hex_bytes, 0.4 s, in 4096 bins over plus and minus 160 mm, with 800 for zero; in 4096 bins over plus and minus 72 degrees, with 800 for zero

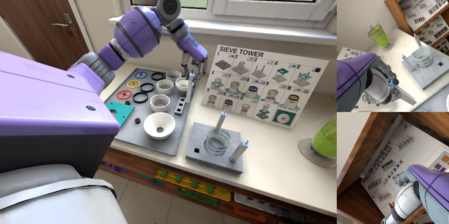R 331 405 -213, 61 0 79, 79 0 -61, 96, tips 15 -12 123, 21 106 124, 4 106 125, -13 107 122. L 88 272 439, 0 100 1, -92 0 39, 11, tips 16 -33 124, 23 -60 126, 6 -59 126, -10 -43 56. Base. Head 50 46. Camera 499, 0 72 69, 100 0 0

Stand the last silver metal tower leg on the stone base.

800800800800800800000800800800800800800800800800800800800C075BB80380C80688AFFF800800800800800800800800800800800800800800800800800
